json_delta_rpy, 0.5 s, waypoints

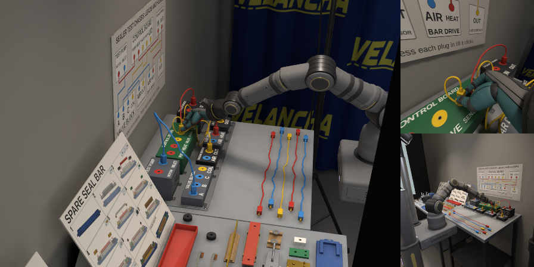R 709 -29 81, 62 33 -71, 45 -89 -2, 1, tips 18 30 103, 14 51 106, 6 38 53. Base. Camera 341 1757 969, 15 -88 -44, -98 -19 3

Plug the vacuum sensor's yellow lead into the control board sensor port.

{"arm": {"position": {"x": -0.6, "y": 4.2, "z": -11.8}, "rotation": {"roll": 0.8, "pitch": 0.6, "yaw": 0.6}, "grip": 0.00, "thumb": {"thumb_x": -1.2, "thumb_y": 31.6, "thumb_z": -17.5}, "index": {"index_x": 6.7, "index_y": -36.4, "index_z": -21.8}, "middle": {"middle_x": 0.0, "middle_y": -0.5, "middle_z": 0.1}}, "base": {"forward": 0.2, "left": -0.1, "turn_left": 0.0}}
